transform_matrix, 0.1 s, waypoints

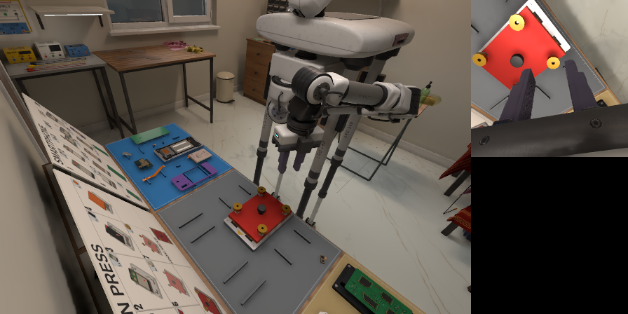R 505 222 179, 0 0 -100, -89 45 1, 35. Base. Camera 940 442 556, -57 -55 -61, -73 68 7
matrix: -0.452 -0.892 -0.005 0.505 -0.892 0.452 0.003 0.222 0.000 0.005 -1.000 0.179; gripper: 0.035
base: 0.000 0.000 0.000

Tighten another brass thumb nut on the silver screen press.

done
